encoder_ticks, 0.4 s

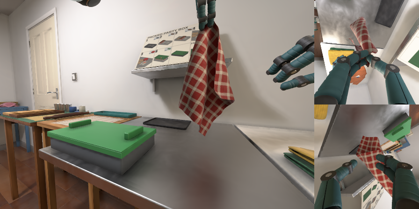R joints 79 94 -38 129 107 -36 -75, 486 -119 198, 39 75 -53, -72 61 33, 43, tips 0 -31 145, 12 30 146, -12 30 146. L joints 143 52 -63 84 -77 102 80, 521 38 371, 32 -15 -93, 94 20 29, 0, tips 0 8 146, 12 -4 147, -12 -4 147. Torso joints 370. Base. Head 24 4. Camera 177 37 158, 91 40 -7, 40 -92 0
2942,3116,1611,3517,3268,1644,1200,43,0,-31,145,12,30,146,-12,30,146,3673,2636,1330,3009,1166,3214,2955,0,0,8,146,12,-4,147,-12,-4,147,370,0,0,2048,2318,2093

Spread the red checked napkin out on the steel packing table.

2839,2991,1695,3388,3466,1579,696,44,0,-31,145,12,29,146,-12,29,146,3674,2636,1330,3008,1167,3215,2955,0,0,-4,141,12,6,143,-12,6,143,369,0,0,2048,2318,2094
